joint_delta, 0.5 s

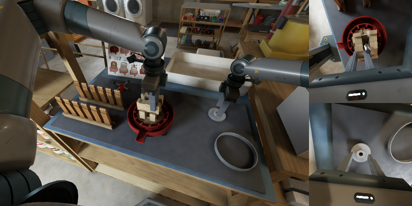R joints 97 30 -109 88 -84 74 -33, 670 -177 58, 0 0 -100, -100 1 0, 59. L joints 114 34 -109 122 103 -75 -8, 496 132 174, 1 0 -100, 100 -2 1, 25. Torso joints 657. Base. Head 17 46. Camera 133 23 583, 66 20 -72, 29 -96 0

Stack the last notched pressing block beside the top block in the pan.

R482495493496483486501500 L499501500501498501500476 B500500500
